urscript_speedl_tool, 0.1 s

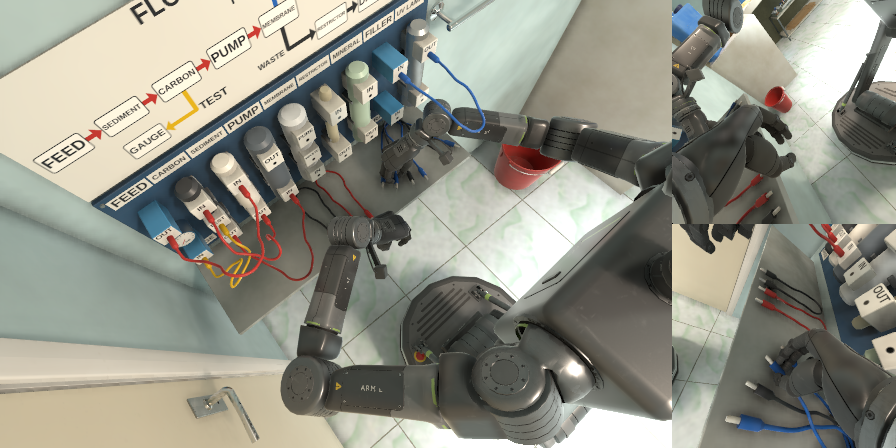R 71 955 523, 0 100 0, -94 0 -34, 9, tips 15 36 124, 24 63 125, 6 57 125, -10 40 63, -21 40 57. L 47 910 300, 0 100 1, -89 0 -46, 21, tips 15 -29 124, 24 -65 125, 6 -65 125, -10 -40 66, -21 -39 59. Base. Camera 972, -10 92 37, 99 11 0

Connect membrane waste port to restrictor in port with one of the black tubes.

speedl(in_tool([-0.002, -0.014, -0.049, 0.00, 0.00, 0.00]), a=5) # right
rq_move(255) # right
set_thumb([0.000, 0.000, 0.000]) # right
set_index([0.000, 0.000, 0.000]) # right
set_middle([0.000, 0.000, 0.000]) # right
set_ring([0.000, 0.000, 0.000]) # right
set_little([0.008, 0.011, -0.012]) # right
speedl(in_tool([0.000, 0.000, 0.000, 0.00, 0.00, 0.00]), a=5) # left
rq_move(199) # left
set_thumb([0.000, 0.000, 0.000]) # left
set_index([0.000, 0.000, 0.000]) # left
set_middle([0.000, 0.000, 0.000]) # left
set_ring([0.000, 0.000, 0.000]) # left
set_little([0.000, 0.000, 0.000]) # left
set_base([0.000, 0.000, 0.00])
